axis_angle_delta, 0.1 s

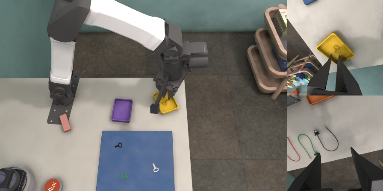R 398 -294 118, 1 -2 -100, 3 100 -2, 75. L 406 314 31, 9 15 -98, -89 45 -1, 16. Camera 392 -133 779, -7 51 -86, 100 9 -3

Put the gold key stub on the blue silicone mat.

left position: 0.0 -0.2 -0.7; rotation: 0.87 -0.18 0.46 0.8
